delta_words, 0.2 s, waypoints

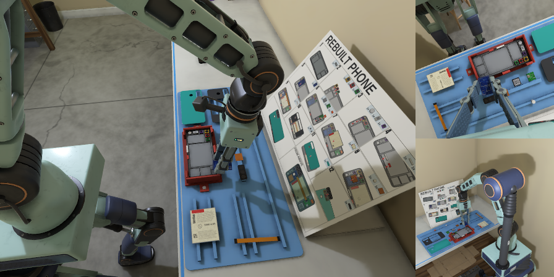R 17 511 343, -21 98 3, 0 -3 100, 29. Camera 578, -2 78 63, 100 3 0

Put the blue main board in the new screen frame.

R left 26 up 1 away 40 tipaway 1 ccw 3 close 3
